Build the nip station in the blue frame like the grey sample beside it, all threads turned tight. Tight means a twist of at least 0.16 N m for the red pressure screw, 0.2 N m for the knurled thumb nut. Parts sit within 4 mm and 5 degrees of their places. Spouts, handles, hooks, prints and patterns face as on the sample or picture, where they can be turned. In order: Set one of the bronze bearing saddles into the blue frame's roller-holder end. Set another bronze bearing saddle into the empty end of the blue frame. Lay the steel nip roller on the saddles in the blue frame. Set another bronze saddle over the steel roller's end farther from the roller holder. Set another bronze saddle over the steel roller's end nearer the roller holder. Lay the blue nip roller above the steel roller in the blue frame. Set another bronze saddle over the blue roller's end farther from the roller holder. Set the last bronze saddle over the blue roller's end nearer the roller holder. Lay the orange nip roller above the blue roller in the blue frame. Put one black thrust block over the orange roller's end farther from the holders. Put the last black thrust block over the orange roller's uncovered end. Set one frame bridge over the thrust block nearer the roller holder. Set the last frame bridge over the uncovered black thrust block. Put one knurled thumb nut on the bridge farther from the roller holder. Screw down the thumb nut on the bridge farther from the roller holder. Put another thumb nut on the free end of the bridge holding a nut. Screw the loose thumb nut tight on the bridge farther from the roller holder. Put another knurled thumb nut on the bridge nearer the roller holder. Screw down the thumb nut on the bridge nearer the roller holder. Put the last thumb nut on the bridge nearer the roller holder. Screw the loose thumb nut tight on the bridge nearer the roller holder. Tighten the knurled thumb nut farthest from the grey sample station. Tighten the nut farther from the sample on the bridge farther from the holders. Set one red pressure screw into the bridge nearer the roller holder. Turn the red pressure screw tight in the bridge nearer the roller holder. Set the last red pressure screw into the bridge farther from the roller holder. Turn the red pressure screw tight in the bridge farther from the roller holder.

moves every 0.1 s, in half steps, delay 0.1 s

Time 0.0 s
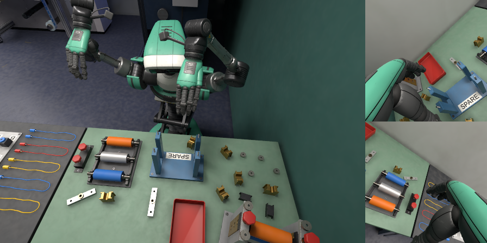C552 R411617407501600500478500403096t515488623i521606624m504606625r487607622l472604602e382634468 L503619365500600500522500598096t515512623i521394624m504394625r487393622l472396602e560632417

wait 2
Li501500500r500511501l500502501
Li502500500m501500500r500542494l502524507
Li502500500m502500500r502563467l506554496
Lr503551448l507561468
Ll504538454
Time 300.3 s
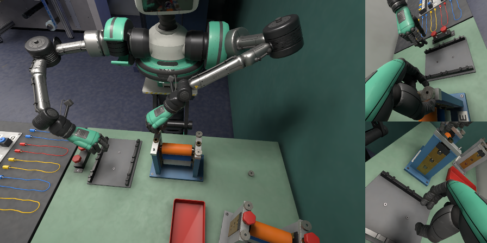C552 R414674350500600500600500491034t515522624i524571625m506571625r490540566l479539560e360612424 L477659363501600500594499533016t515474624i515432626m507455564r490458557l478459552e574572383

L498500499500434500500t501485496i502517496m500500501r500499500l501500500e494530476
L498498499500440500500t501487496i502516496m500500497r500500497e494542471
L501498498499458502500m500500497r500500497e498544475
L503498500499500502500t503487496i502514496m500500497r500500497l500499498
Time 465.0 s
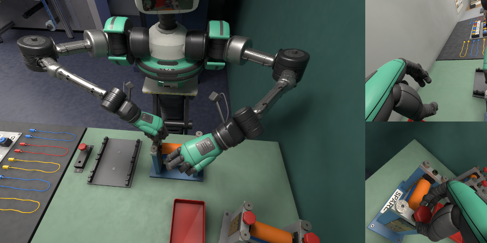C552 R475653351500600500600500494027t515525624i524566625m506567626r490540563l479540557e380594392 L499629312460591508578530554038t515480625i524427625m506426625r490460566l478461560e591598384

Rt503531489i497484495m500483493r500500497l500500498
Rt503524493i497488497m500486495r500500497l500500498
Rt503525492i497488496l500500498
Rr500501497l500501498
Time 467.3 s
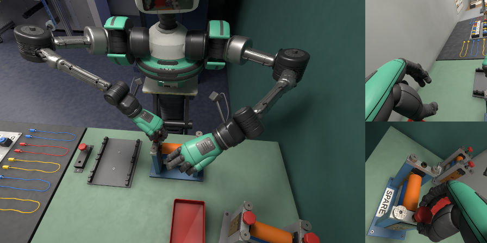C552 R476653352500600500593500464026t512524624i524564626m507567626r490543556l478541551e380587396 L499629312460591508578530554038t515480625i524427625m506426625r490460566l478461560e591598384

R498500499500512500500
R498500499500512500500t511535486
R498500499500512500500
R498500499499512502500
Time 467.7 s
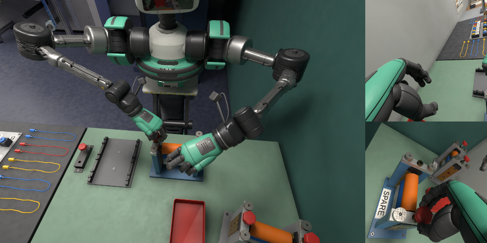C552 R476653352501600500590499456026t512524624i525564625m507567626r490543556l478541551e380585396 L499629312460591508578530554038t515480625i524427625m506426625r490460566l478461560e591598384

R498500499499512502500t512535487
R498500499500512500500
R500500500500498500500
Rt513535487m498480491
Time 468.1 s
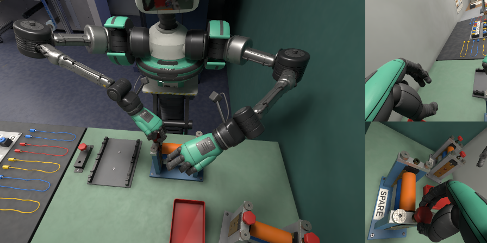C552 R476653352501600499587499450026t512524624i525564625m507567626r490543556l478541551e380584397 L499629312460591508578530554038t515480625i524427625m506426625r490460566l478461560e591598384

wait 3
Rt509524493i497489497m499487495
Rt502506499i499497499m500497499
Rt500499500i500501500m500501500
Rt500499500i500501500m500501500
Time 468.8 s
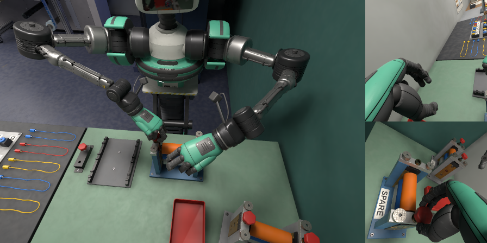C552 R476653352500600499588499453028t512523624i524565626m507568626r490543556l478541551e380584396 L499629312460591508578530554038t515480625i524427625m506426625r490460566l478461560e591598384

Rt501499500i500502500m500502500
Rt501498500i500502500m500502500
Rt502495500i500507500m500506500r500499502l500499501
Rt502492500i500511500m500510500r500497503l501497503
Rt502494500i499509500m500507500r500498506l501498505
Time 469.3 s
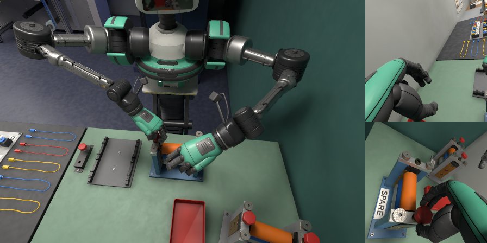C552 R476653352500600499588499453035t513520625i525569626m507571626r490542556l478541551e380584396 L499629312460591508578530554038t515480625i524427625m506426625r490460566l478461560e591598384

Rt501498500m500503499r500499504
Rl500500502
Rr500500502l500501503
Rr500500502l500500504
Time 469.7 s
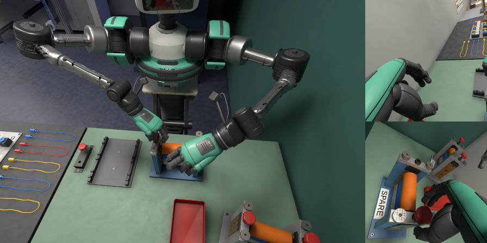C552 R476653352500600499588499453048t515515625i524578626m507578625r490540561l478539556e380584396 L499629312460591508578530554038t515480625i524427625m506426625r490460566l478461560e591598384

R500498500r500500502
R500496500r500500502
R500494500r500500502
R500488500r500500502
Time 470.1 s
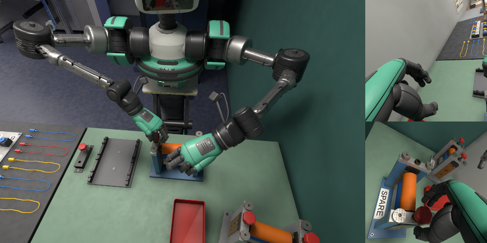C552 R476653351500600499588499453048t515515625i524578626m507578625r490540564l478539560e380584397 L499629312460591508578530554038t515480625i524427625m506426625r490460566l478461560e591598384

R500476500
R499468502
R499472502
R502478501
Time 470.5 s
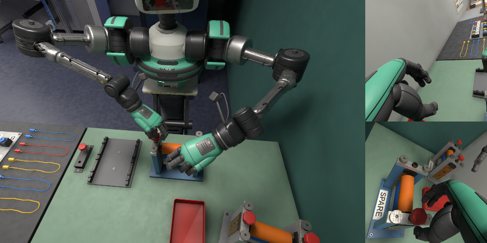C552 R476648351500600499588499453048t515515625i524578626m507578625r490540566l478539560e380583398 L499629312460591508578530554038t515480625i524427625m506426625r490460566l478461560e591598384

R500488500
hold
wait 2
R502500501
hold
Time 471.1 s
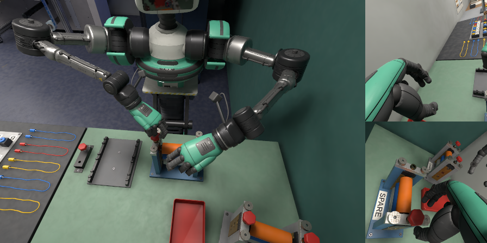C552 R476645351500600499588499453048t515515625i524578626m507578625r490540566l478539560e379583398 L499629312460591508578530554038t515480625i524427625m506426625r490460566l478461560e591598384

Rt500496501i499506501m499493497
Rt500487501i496515501m498479485
Rt500478500i493523499m499468466
Rt500478498i494520498m500474460
Rt500485497i495512497m501487470
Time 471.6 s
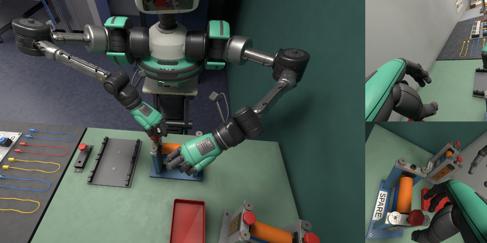C552 R476646352500600499588499453057t515503626i520593627m505555609r490540566l478539560e380583398 L499629312460591508578530554038t515480625i524427625m506426625r490460566l478461560e591598384

Rm501498482
Ri499502499m501500492
hold
hold
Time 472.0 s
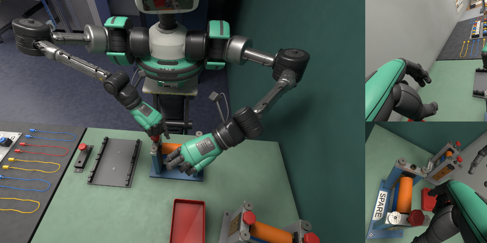C552 R476646352500600499588499453070t515488623i515603625m506543577r490540566l478539560e380583398 L499629312460591508578530554038t515480625i524427625m506426625r490460566l478461560e591598384

R487498502500502500500t501510502i500495501m500500499 L508496499
R472498505500506500500t501515502i500490501 L518490500
R447500510500510500500t500515501i500490500e463510542 L533482499
R423502513500514500500t500511500e449520562 L549472498
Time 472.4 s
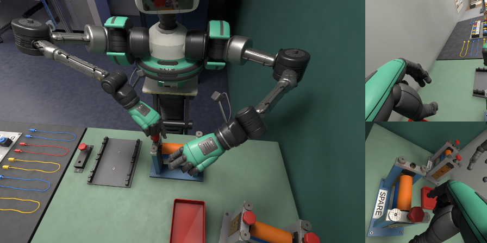C552 R473645352500600499587499451059t515496625i515596627m506543574r490540566l478539560e377584400 L501628312460591508578530554038t515480625i524427625m506426625r490460566l478461560e592598384

R405506515500518500500t500510500i500493499e440536578 L566464497
R395512518502520501500t500505500i500490500 L574460497
R392522521502520501500t500504500i500495500 L569466496
R395528520502520501500t500503500i500495500 L559470496
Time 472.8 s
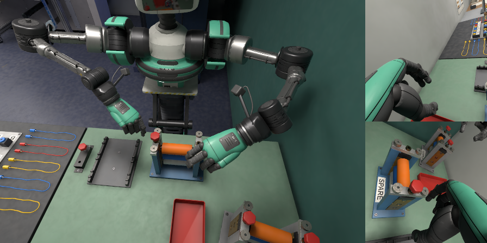C552 R454647355501600499580499440040t515509625i515585626m506543574r490540566l478539560e365591417 L514621311460591508578530554038t515480625i524427625m506426625r490460566l478461560e596598389

R396534519502520501500 L539480497
R396540516502520501500t500503500 L523486498
R398546517502518501500t500506499i500493499m500500499l501500499 L510494498
R401550517500518503500t499500500i500499500m499500500l501500500 L503498500
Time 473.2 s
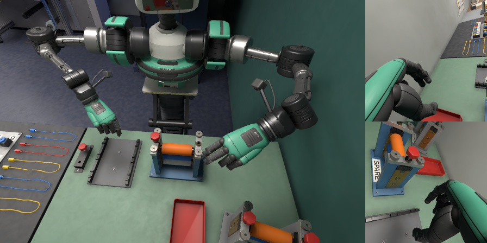C552 R434653359501600499571499430035t516512625i515581626m506543574r490540566l478539560e358608438 L523617311460591508578530554038t515480625i524427625m506426625r490460566l478461560e598598391

R403554517500518503500t499500500
R406556517502518501500t500498500m500500501
R409560517502518501500
R413564515502516501500
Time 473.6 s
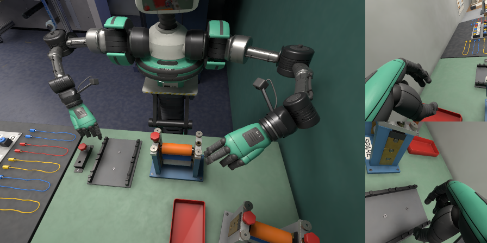C552 R410666363501600499560499420033t515514625i515579626m506543574r490540566l479539560e360620457 L524616311460591508578530554038t515480625i524427625m506426625r490460566l478461560e598598391

R414568513502516501500
R417568513500516503500
R427562514500514503500
R440554511500512500500e504492514
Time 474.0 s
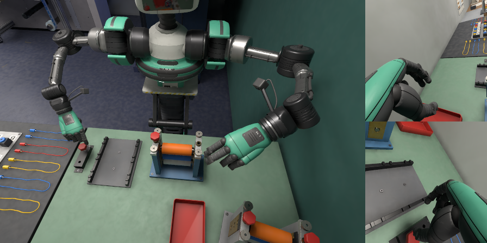C552 R392680366500600500549500413033t515513624i515580626m506543575r490540566l479539560e363624467 L524616311460591508578530554038t515480625i524427625m506426625r490460566l478461560e598598391

R457542507500508500500e499486504
R472528505499506502500e499488502
R486512504
R496502502
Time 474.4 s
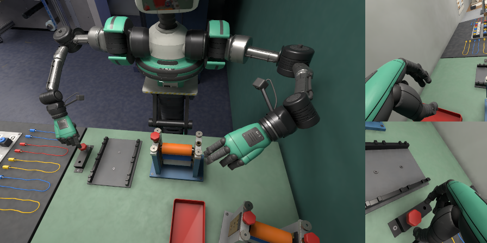C552 R381690368500600500543500410033t515513624i515580626m506543575r490540566l479539560e364622469 L524616311460591508578530554038t515480625i524427625m506426625r490460566l478461560e598598391

hold
hold
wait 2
R500500497
hold
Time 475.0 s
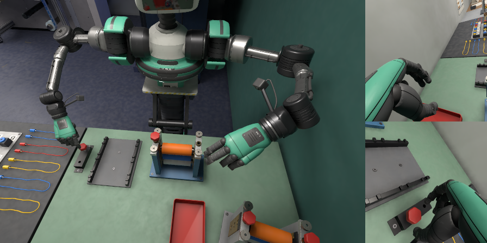C552 R381690368500600500542500409033t515513624i515580626m506543575r490540566l479539560e364622469 L524616311460591508578530554038t515480625i524427625m506426625r490460566l478461560e598598391

R498500499
hold
hold
R503508500501502498500
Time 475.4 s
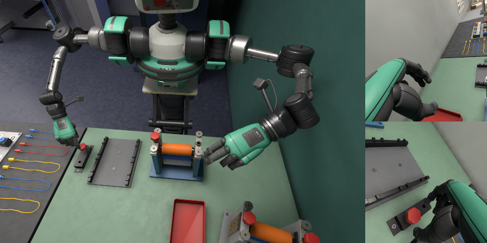C552 R381690367500600500542500409033t515513624i515580626m506543575r490540566l479539560e363621469 L524616311460591508578530554038t515480625i524427625m506426625r490460566l478461560e598598391

R506520500501506498500e495490490
R506532500502506501500e491478487
R506540500502506501500t500503500i500497500e489476480
R504536501500504500500t500505500i500496500m500500499e491482479
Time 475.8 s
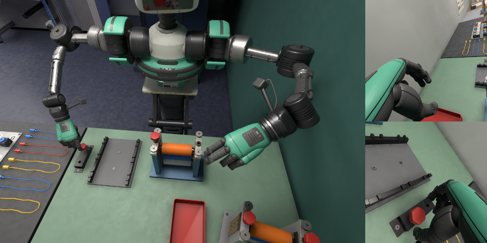C552 R382696367500600501539501408033t515513624i515579626m506543575r490540566l479539560e362619467 L524616311460591508578530554038t515480625i524427625m506426625r490460566l478461560e598598391

R502526501t500503500i500498500m500500499
R499514502t500504500i500497500
Rt499500500i499500500m500500501
Rt500499500m500500501
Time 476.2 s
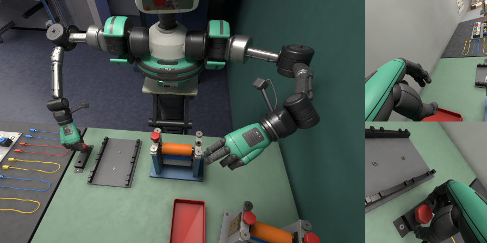C552 R382701368500600501538501407027t515518624i515576626m506543574r490540566l479539560e361617463 L524616311460591508578530554038t515480625i524427625m506426625r490460566l478461560e598598391

Rt500502500i500497500
Rt500508500i500491500
Rt500502500i500498500
Rt501506499i501493499m500500498r500500499l500500499
Rt500503500i500495500m500501500r500500501l499500500
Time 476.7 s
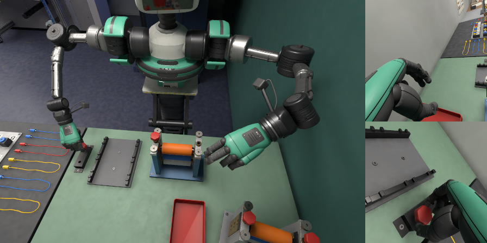C552 R382700367500600501538500407020t515522624i515571626m506543574r490540566l479539560e361617463 L524616311460591508578530554038t515480625i524427625m506426625r490460566l478461560e598598391

Rt500504500r500500501l500500501
Rt500502500i500498500m500500501r500500501l501500500
Rt500506499i501493498m500500498r500500498l501500498
Rt501511498i502489497m500500497r500500497
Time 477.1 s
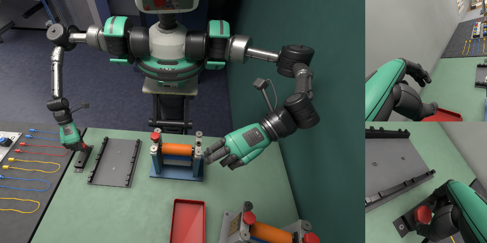C552 R382700367500600500538500407019t515523625i515569626m506544574r490540567l479539560e361617463 L524616311460591508578530554038t515480625i524427625m506426625r490460566l478461560e598598391

Rm500500497r500500497l501500497
Rt501513497i501488497m500500497r500500497
Rm500500497r500500497l501500497
Rm500500497r500500497
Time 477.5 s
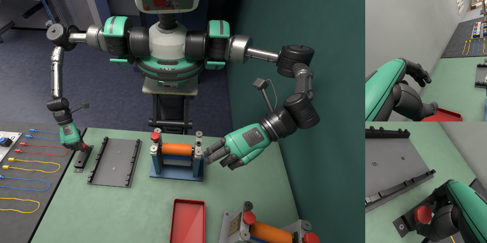C552 R382700367500600501538500407018t515523624i516568625m506544571r490540563l479539557e361617463 L524616311460591508578530554038t515480625i524427625m506426625r490460566l478461560e598598391

Rm500500497r500500497l500500498
Rm500500497r500500497l500500498
R500498500
R500488500m500500497r500501498l500501498
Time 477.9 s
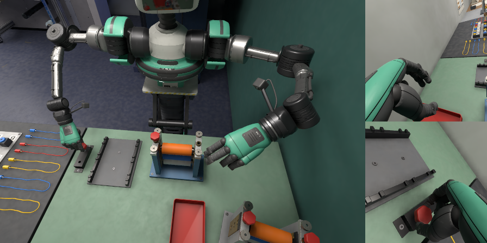C552 R382700367500600501538500407017t515524624i515568625m507544567r490540560l479539554e361617463 L524616311460591508578530554038t515480625i524427625m506426625r490460566l478461560e598598391

R501474498
R502460501
R504452501m500501498r499501499l500501499
R515454497500496500500
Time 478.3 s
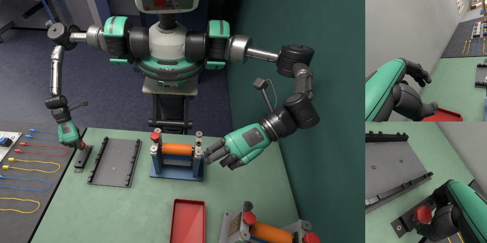C552 R382695367500600500538500408017t515524624i515568625m507544564r491541558l479540552e362617466 L524616311460591508578530554038t515480625i524427625m506426625r490460566l478461560e598598391

R525460495500490500500
R532464493500488500500r500501499l500501499
R536464494500488500500
R541460493501486498500
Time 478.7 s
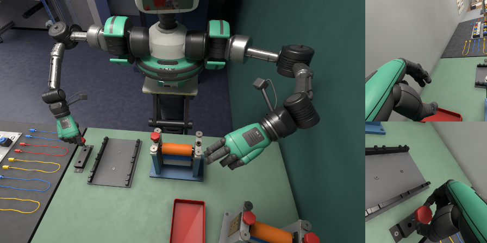C552 R386686367500600500543500410018t515524624i515568625m507545562r490541557l478541551e362616467 L524616311460591508578530554038t515480625i524427625m506426625r490460566l478461560e598598391

R546454492501484498500e495502488
R562442490500480500500e493504481
R574430487500476500500
R580424487500474500500
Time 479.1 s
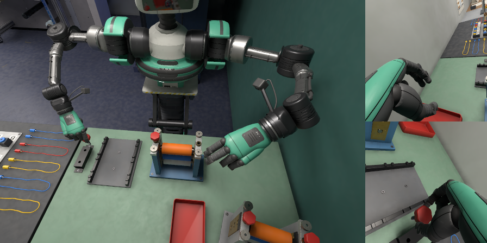C552 R397676365500600500554500416018t515524624i515568625m507545562r490542556l478542551e361616463 L524616311460591508578530554038t515480625i524427625m506426625r490460566l478461560e598598391

R583424487501472498500
R584426488501472498500
R584428488500472500500
R586430487498472499500
